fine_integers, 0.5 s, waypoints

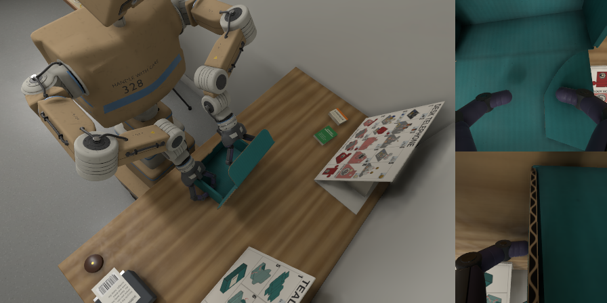R 511 -123 853, 64 4 -76, -4 100 2, 4, tips 0 -9 129, 0 12 129. L 560 14 974, 73 -8 -68, 8 100 -3, 51, tips 0 38 132, 0 -30 131. Base. Camera 694 -359 1755, -24 40 -88, 76 64 8
51071,-12265,85290,-390,24406,417,424,0,-918,12894,0,1166,12883,55974,1386,97367,819,23182,-756,5108,0,3754,13203,0,-3014,13073,0,0,0

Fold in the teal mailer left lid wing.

51171,-12403,84185,-394,23959,379,0,0,677,11783,0,-1175,11228,55301,1382,97436,1116,22890,-919,4210,0,2879,13226,0,-3037,13063,0,3,0
